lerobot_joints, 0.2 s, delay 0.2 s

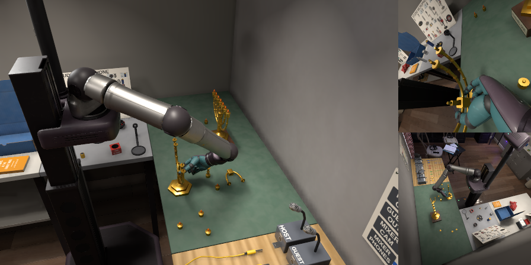R joints 36 101 45 60 -38 88 -43, 375 -43 105, -91 -19 -36, 2 86 -51, 27, tips 15 17 124, 15 75 125, 7 43 67, -10 40 59, -22 39 53. Torso joints 883. Base. Camera 205 -1037 1024, 20 79 -58, 97 -24 0
{"j1.pos": 36.4, "j2.pos": 101.0, "j3.pos": 44.6, "j4.pos": 60.5, "j5.pos": -37.7, "j6.pos": 87.6, "j7.pos": -43.4, "grip.pos": 28, "thumb_x.pos": 14.7, "thumb_y.pos": 17.5, "thumb_z.pos": 124.2, "index_x.pos": 15.1, "index_y.pos": 74.9, "index_z.pos": 125.5, "middle_x.pos": 6.9, "middle_y.pos": 43.4, "middle_z.pos": 67.2, "ring_x.pos": -9.9, "ring_y.pos": 39.9, "ring_z.pos": 58.5, "little_x.pos": -21.6, "little_y.pos": 39.4, "little_z.pos": 52.8, "t1.pos": 883.1, "forward.pos": 0.0, "left.pos": 0.0, "turn_left.pos": 0.0}

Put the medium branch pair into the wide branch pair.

{"j1.pos": 35.3, "j2.pos": 101.3, "j3.pos": 44.9, "j4.pos": 58.5, "j5.pos": -37.3, "j6.pos": 88.6, "j7.pos": -43.7, "grip.pos": 30, "thumb_x.pos": 14.8, "thumb_y.pos": 15.9, "thumb_z.pos": 124.2, "index_x.pos": 14.9, "index_y.pos": 75.7, "index_z.pos": 125.6, "middle_x.pos": 5.9, "middle_y.pos": 43.2, "middle_z.pos": 73.5, "ring_x.pos": -9.9, "ring_y.pos": 40.4, "ring_z.pos": 63.8, "little_x.pos": -21.3, "little_y.pos": 39.6, "little_z.pos": 59.1, "t1.pos": 883.1, "forward.pos": 0.0, "left.pos": 0.0, "turn_left.pos": 0.0}
